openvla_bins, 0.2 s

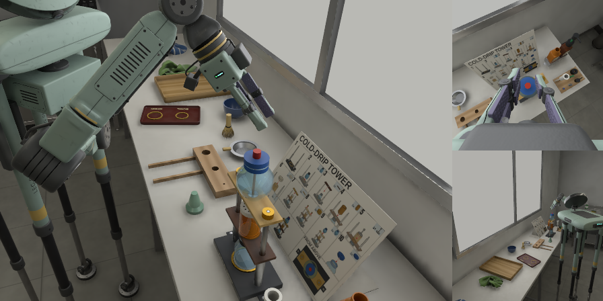R 64 -66 683, 57 72 40, -16 57 -80, 28. Base. Camera 785, 4 -82 -57

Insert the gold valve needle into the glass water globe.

128 117 120 127 129 127 60 128 128 128
